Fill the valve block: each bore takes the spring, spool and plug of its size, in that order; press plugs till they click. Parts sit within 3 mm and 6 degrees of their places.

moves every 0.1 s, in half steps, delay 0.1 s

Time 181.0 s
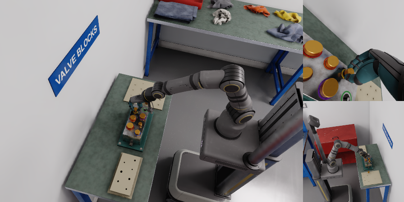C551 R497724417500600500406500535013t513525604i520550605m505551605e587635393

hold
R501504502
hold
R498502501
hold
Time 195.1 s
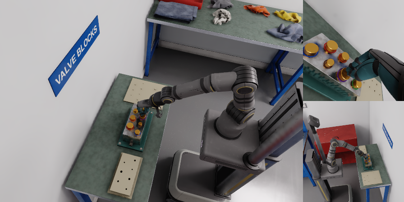C551 R507722408500600500406500534000t512536604i520541605m505540605e596631388

R501518502
R501524502t501506498i499497499m500497499
R499530502t501509497i498496498m499496498
Rt501508497
Rt501510496i498495498
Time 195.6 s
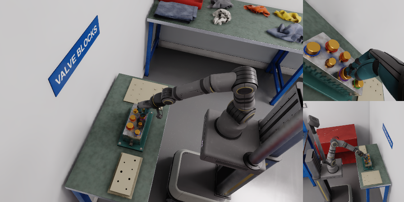C551 R507723408499600500406499534000t513535604i520541605m505540605e595631388

R499528502
hold
hold
R501506502
R499488502
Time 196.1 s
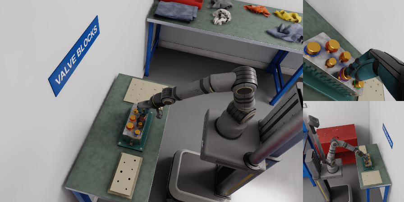C551 R507723408499600500406499534000t512536604i519541605m504540605e594631388

R489482499
R476480496
R451488489
R429498484
R436506485
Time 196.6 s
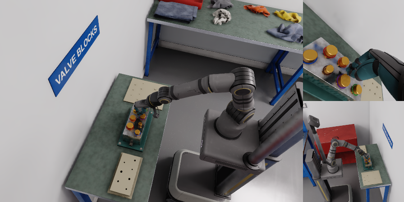C551 R502720407500600500406500534000t512536604i519541605m504540605e594632388

R458512489
R480514495
R494516500t501506499i499497499m501498499
R499518502t501502500i500499500m501499500
R501520502
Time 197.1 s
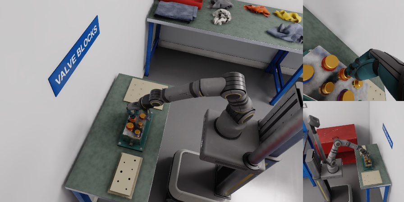C551 R494723405500600500406500534000t512536604i520541605m505541605e586636386

R501528502t501504498i499497499m500498499
R500534500t501506497i499496498m499497498
Rt501508497
R501534502t501510497i499495498m500496498
hold
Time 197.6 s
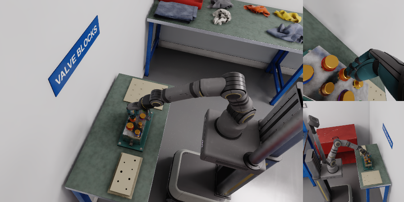C551 R494723405498600500406499534000t513535604i520541605m505540604e586637386

hold
hold
R500508500
R502488499
R509482493
R519480485t501508497i498496498m499497498
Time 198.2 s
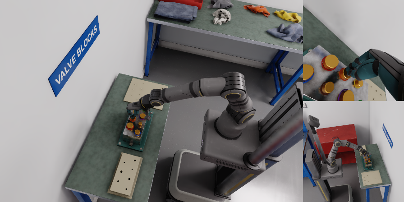C551 R494723405500600500406500534000t513536604i521541605m506540605e586636386

R540488466500494500500t500507497
R553498452500488500500
R548506458500488500500t501509496m499496498
R532510473
R516514489
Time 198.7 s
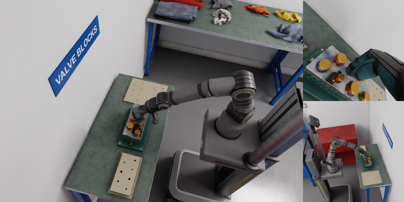C551 R502721398500600500404500530000t513536604i520541605m506540604e594632384

R505516496t500505498i499497499m499498499
R500518500t500501500i499498500m500499500
R500518500
R501524502t501506498i499497499m500497499
R501528502t501509497i499496498m499496498
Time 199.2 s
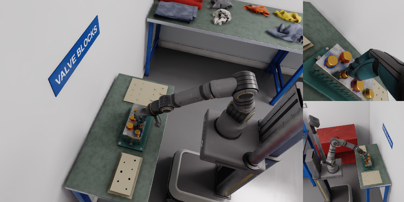C551 R504723396499600500404499529000t513536604i520541605m505541605e594632384

R501528502t501505498i499494498m500497499
R501528502
hold
Rt500505499i498497499m499498499
Rt500507498m499498499
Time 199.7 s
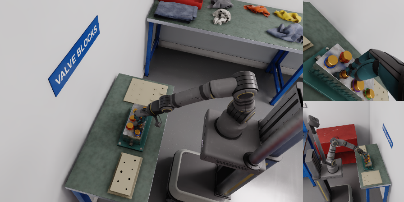C551 R504723396499600500404499529000t513536603i521540605m506540604e594633384

R500524500t501508498i498497499m499497499
R501506502t501508497i498495498m500496498
R499486502
R489482499i498495498
R476480496500500500500t501506497i498496498m499497498
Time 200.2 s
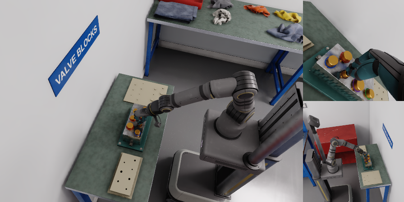C551 R504723396500600500404500528000t513537603i520541605m506540605e595632384

R451488489500498500500t501508497m499496498
R429498484500496500500i499495498
R436506485i499495498
R458512489
R480514495498498501500
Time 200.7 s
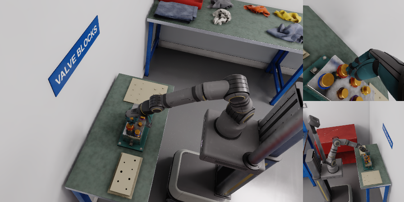C551 R493721393500600500404500527000t513537603i520541605m505540604e588636383

R494516500t500505499i499497499m500498499
R499518502t500501500i499498500m500499500
R501522502i500499500m499500500
R501528502t501505498i499497499m500498499
R501534502t501508497i498495498m500496498
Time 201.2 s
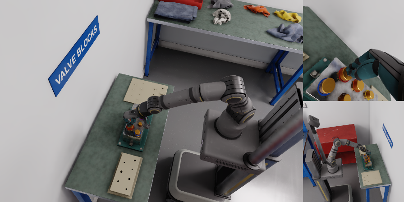C551 R491723392499600499403499526000t513536604i520541605m505540605e585638383

Rt501509497
R501532502501500498500
hold
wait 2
R501508504
R502488501
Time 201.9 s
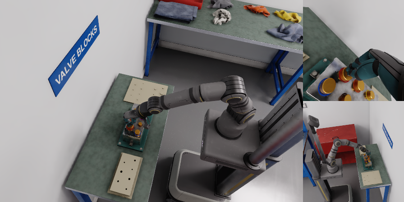C551 R491723392499600499403499526000t512537604i520541605m505540604e585638383

R508482498
R519480486t501507497i499495498
R541488468500492500500i499495498m500497498
R554496454500484500500
R548504458500486500500t501508497
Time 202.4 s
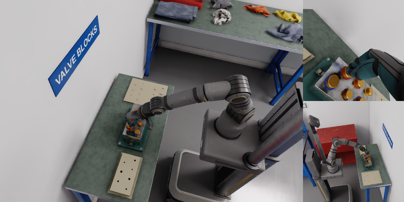C551 R496721389500600500403500524000t513537604i520541605m505540604e589636382

R532510473
R515514488
R505516496t500505498i498497499m499498499
R502518501t500501500i499498499m499499500
R501520502t500500499i499498499m499500500
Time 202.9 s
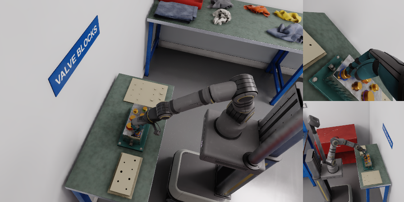C551 R501723384500600500402500519000t513537604i520541605m505540604e594634381

R501524502t501502499m500499500
R501530502t501507497i499496498m500497498
R501530504t501509497m500496498
hold
hold
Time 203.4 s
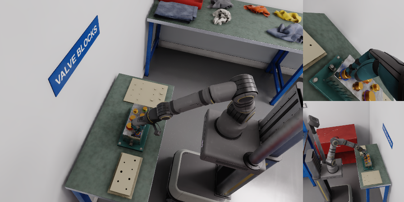C551 R501723384499600499402499519000t513537603i520540605m505540604e593634381

R499500502t501508498i499499500m500497499
R501472502t500497501i501507502m500507502e518494499
R506438500t500476503i502524503m501522503e537482506
R518408497t500467502i501537501m502537501e552472517
R534400495t500466500i502536499m500529500
